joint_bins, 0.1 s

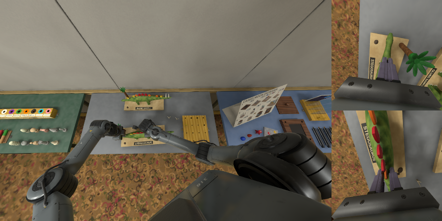R joints 4 -5 -33 81 13 -87 140, 398 -15 141, 0 1 -100, 87 -49 -1, 19. L joints 61 19 -101 57 -58 -11 6, 502 168 125, -1 -1 -100, 86 -51 0, 3. Torso joints 708. Base. Camera 206 -31 996, 30 -20 -93, -56 -83 0

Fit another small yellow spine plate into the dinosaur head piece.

128 128 128 128 128 128 128 50 128 127 127 127 129 128 127 0 128 128 128 128
